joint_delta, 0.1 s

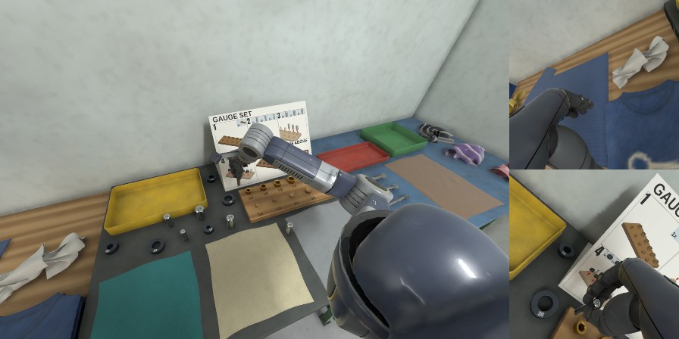R joints 58 67 -73 99 44 -81 41, 550 -281 128, 0 1 -100, 99 -16 0, 1, tips 15 41 124, 24 56 125, 6 58 125, -10 42 56, -22 41 51. L joints 92 64 -48 114 66 -101 12, 372 442 222, 0 0 -100, -98 -21 0, 96, tips 15 12 123, 21 -106 124, 4 -106 125, -13 -107 122, -28 -104 102. Torso joints 573. Base. Head -34 41. Camera 102 -47 602, 62 -42 -66, -56 -83 0

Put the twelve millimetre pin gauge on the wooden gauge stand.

R531494496492491503496499t499517493i498490496m500490496r500500500l500501500 L499501501499500500500500 B500500500
